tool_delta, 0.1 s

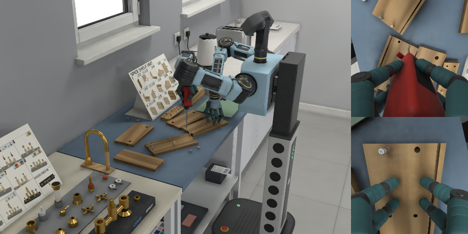R 210 1018 2092, 0 100 0, 61 0 -79, 29, tips 18 -23 131, 19 23 131, -19 23 131, -19 -24 131. L 59 848 2009, 0 100 2, -89 -1 45, 15, tips 21 16 128, 19 -15 129, -19 -15 129, -19 19 131. Base. Camera 1869, 0 43 90, 100 0 0

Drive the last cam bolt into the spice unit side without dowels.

R500499503500500500502t500499500i500502500m500502501r500501500 L500501511500500500485t497477488i499538476m499537476r500458474 B500500500
